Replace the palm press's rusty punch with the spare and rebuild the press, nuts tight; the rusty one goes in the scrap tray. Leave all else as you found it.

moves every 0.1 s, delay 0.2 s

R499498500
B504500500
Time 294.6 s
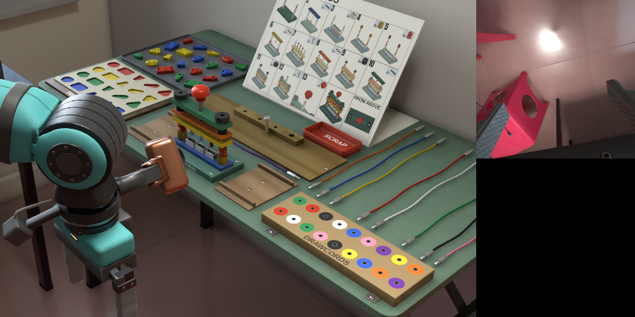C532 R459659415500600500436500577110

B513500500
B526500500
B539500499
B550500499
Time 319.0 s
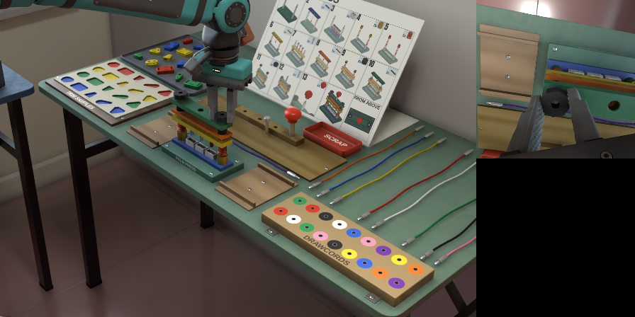C532 R494675568500600500403500525028

R499499498500431500500
R499499498500431500500
R499499498500432500500
R499499498500432500500
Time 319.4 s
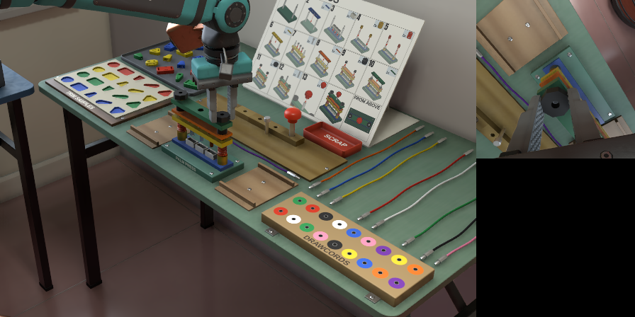C532 R494675568500600500414500449028

R500499499500432500500
R500499499500431500500
R500499499500435500500
R500499499500451500500
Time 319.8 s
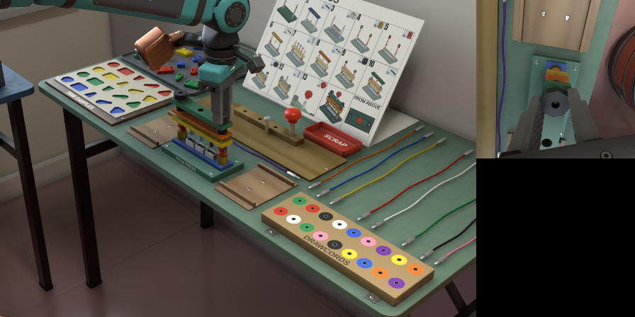C532 R493675568500600500475500403028

R500499499500472500510
R500499499500488500508
hold
hold
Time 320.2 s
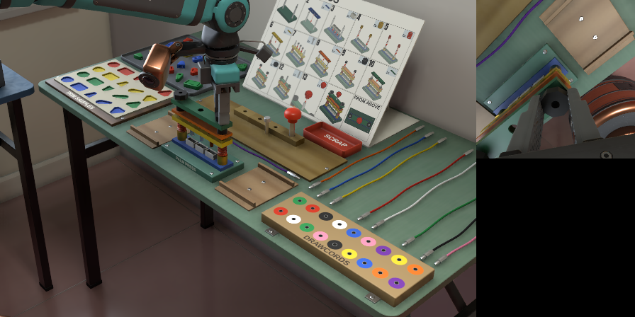C532 R494675568500600500527500404038

R499498499500504499500
R499498499500523499500
R499499500500544499500
R499499500500561500500
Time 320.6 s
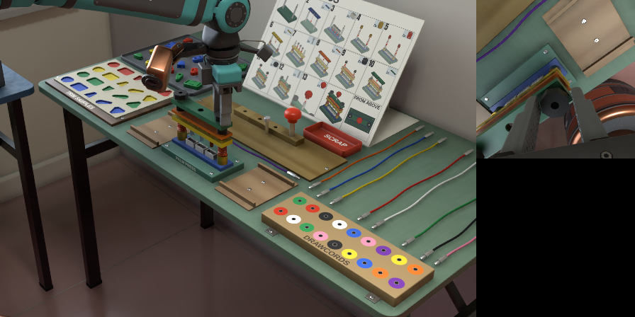C532 R494675568500600500527500404036

R499499500501568500500
R499499499501569500500
R499499499501570500500
R500499499501570500500
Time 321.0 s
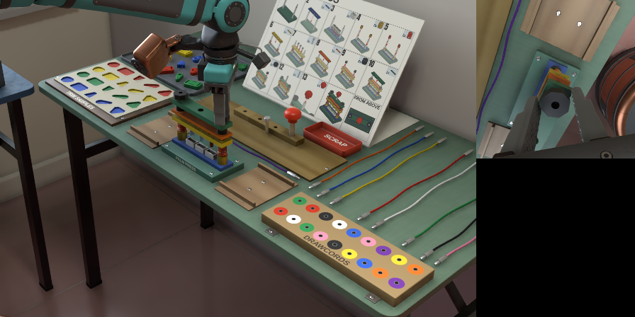C532 R494675568500600499463500407036

R500499500500570500500
R499498500500570499500
R499498500500569499500
R499498499501569499500
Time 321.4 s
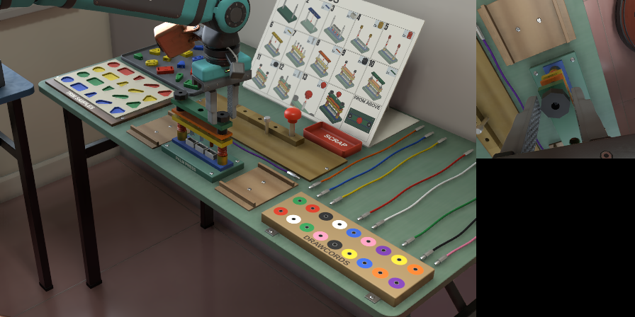C532 R494675568500600499407499462036

R499499499501569499500
R499499499501570499500
R499499500500570499500
R499499500500570499500
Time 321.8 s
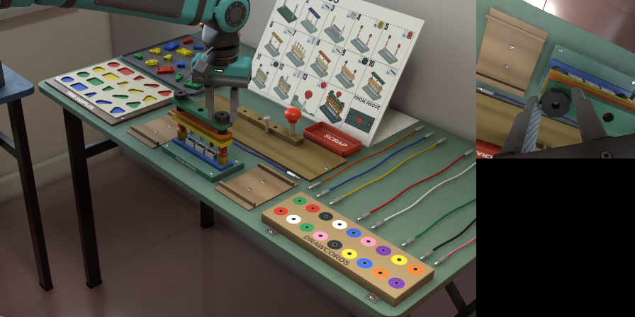C532 R494675568500600500408500539036

R499499500500569499500
R499499499500569499500
R499499499500570500500
R500499499500570500500
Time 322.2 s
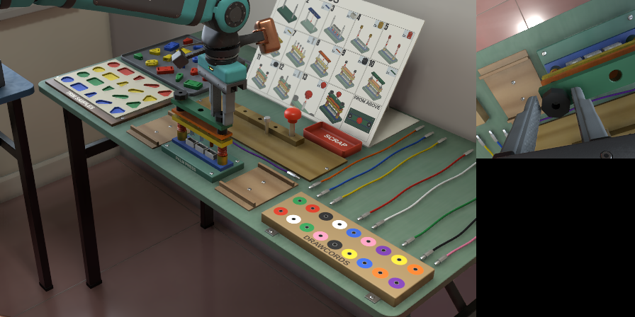C532 R494675568500600500464500593036

R500499500500570500500
R500498500500569499500
R499498500500569499500
R499499500500570500500
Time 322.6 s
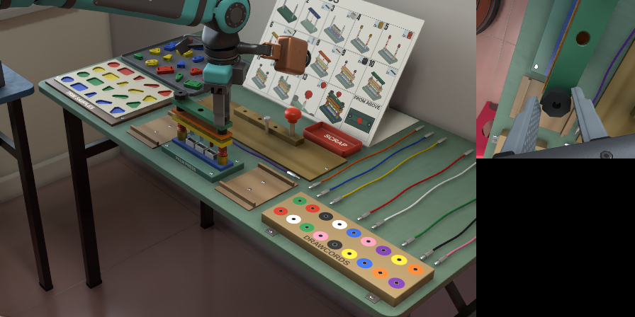C532 R494675568500600500542500591036

R499499500500570500500
R499499500500570500500
R499499499499569500500
R499499499500569500500
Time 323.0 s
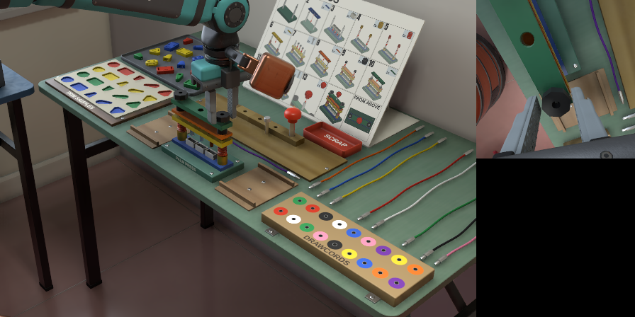C532 R494675568500600500594500533036

R500499499500566500500
R500499500500548500500
hold
R499499500500509501500
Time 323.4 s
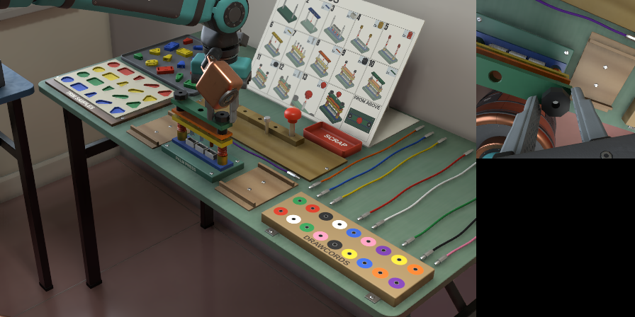C532 R494675568501600500591499458036

hold
hold
hold
R499499499500499500479
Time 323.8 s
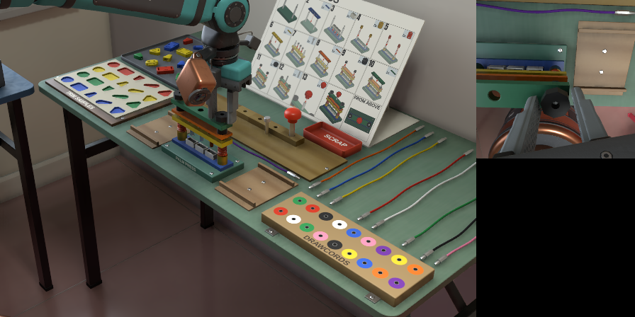C532 R494675568500600500584500445036

hold
hold
hold
R499499499500488500500
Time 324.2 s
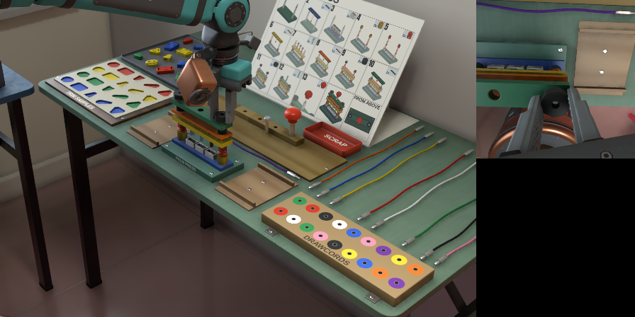C532 R494675568500600500584500446028

R499499499500467500500
R499498499500447500500
R499498499500436500500
R499498499500432500500
R499498499500430500500
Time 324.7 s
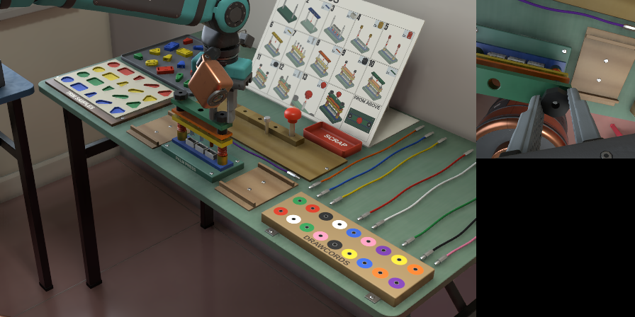C532 R494675568500600500598500480028

R499498499500430500500
R499498499500430500500
R499498499500430500500
R499498499500430500500
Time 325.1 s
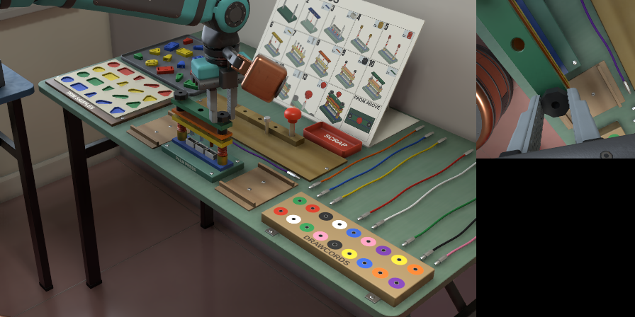C532 R494675568500600500583500555028

R499498499500430500500
R499498499500430500500
R499498499500430500500
R499498499500430500500
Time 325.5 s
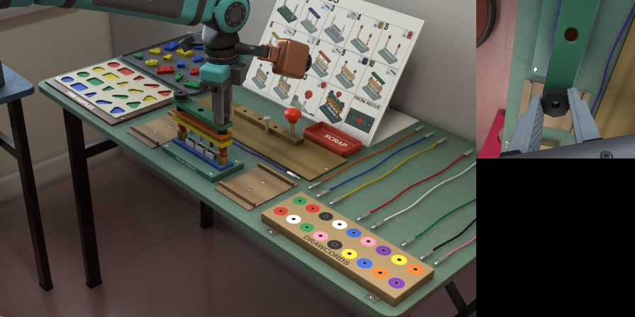C532 R494675568500600500519500598028

R499498499500431500500
R499498499500431500500
R499499499499430501500
R499498499499430501500
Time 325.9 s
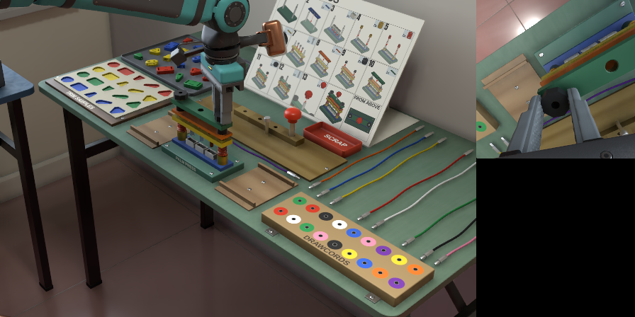C532 R494675568500600500443500582028

R499498499499430501500
R499498499499431500500
R499498498499431500500
R499498498499431500500
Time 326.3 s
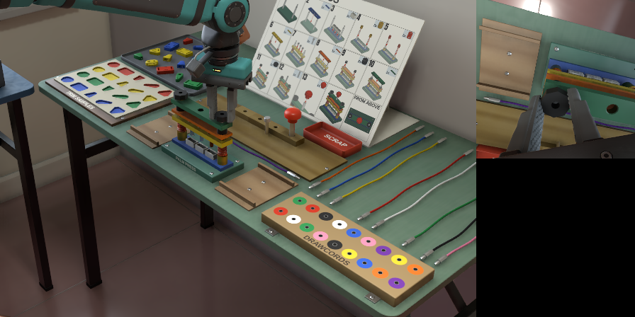C532 R494675568500600500401500517028

R499498498499430500500
R499499499499430500500
R499499499499430500500
R499499499499431500500
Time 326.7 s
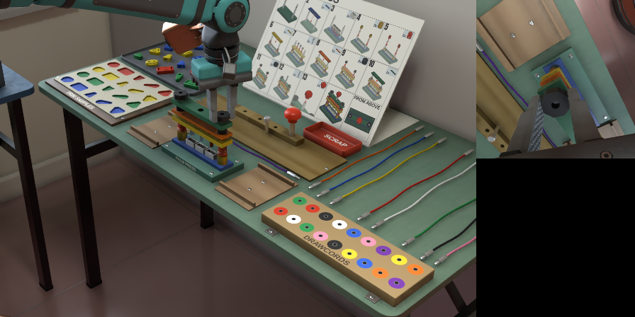C532 R494675568500600500419500442028

R499499499499431500500
R500498499500431500500
R500499499500442500500
R500499499500461500500
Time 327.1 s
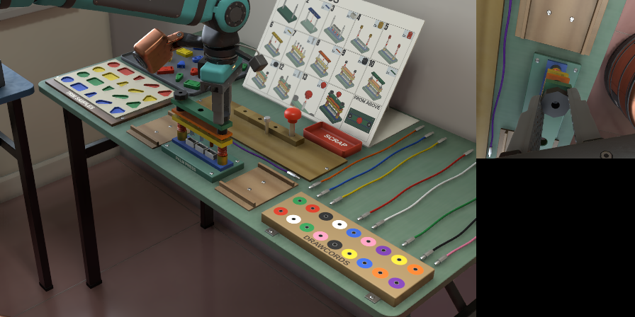C532 R494675568500600500484500401028

R500499499500481499510
R499499499500493499508
hold
hold
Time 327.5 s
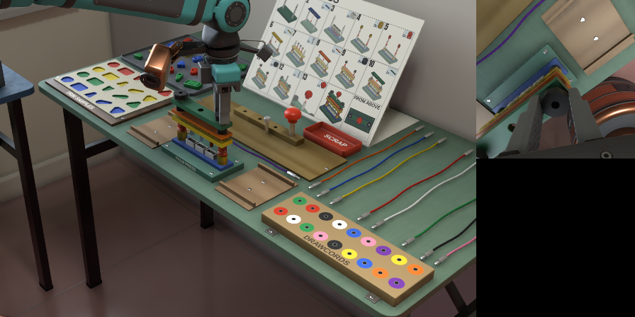C532 R494675568500600500528500404037

R499498500500512500500
R500498500500533500500
R500499500500553500500
R500499499500564500500
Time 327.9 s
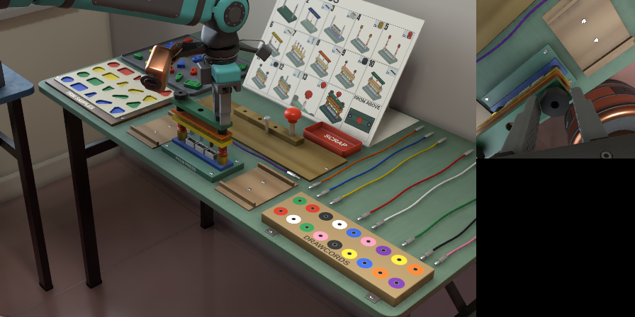C532 R493675568500600500524500403036

R499499499500567500500
R499499499501568500500
R499499499501568500500
R499499500501569499500
